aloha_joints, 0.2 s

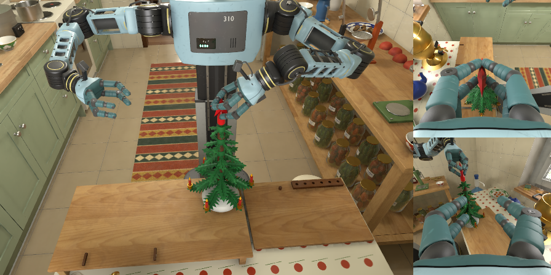R joints 103 106 -112 114 164 -55 -1, 420 -292 478, 42 89 -21, 91 -43 0, 50, tips 19 -33 131, 19 33 131, -19 33 131, -19 -33 131. L joints 67 47 -61 114 103 -57 62, 447 -5 474, 7 -81 -59, -100 -8 -1, 0, tips 19 6 129, 19 -7 130, -19 -12 130, -19 13 130. Torso joints 851. Base. Camera 1088 -27 948, -74 -2 -67, 0 100 -2
[1.173, 0.815, -1.070, 1.984, 1.792, -0.991, 1.082, 0.00, 0.019, 0.006, 0.129, 0.019, -0.007, 0.130, -0.019, -0.012, 0.130, -0.019, 0.013, 0.130, 1.791, 1.848, -1.952, 1.989, 2.855, -0.959, -0.015, 0.45, 0.019, -0.033, 0.131, 0.019, 0.033, 0.131, -0.019, 0.033, 0.131, -0.019, -0.033, 0.131, 0.851, 0.000, 0.000, 0.000]

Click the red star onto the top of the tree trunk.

[1.158, 0.819, -1.075, 1.986, 1.786, -0.981, 1.071, 0.00, 0.018, -0.020, 0.112, 0.019, 0.031, 0.097, -0.019, 0.028, 0.099, -0.019, -0.027, 0.100, 1.791, 1.848, -1.953, 1.989, 2.855, -0.959, -0.015, 0.45, 0.019, -0.033, 0.131, 0.019, 0.033, 0.131, -0.019, 0.032, 0.131, -0.019, -0.033, 0.131, 0.851, 0.000, 0.000, 0.000]
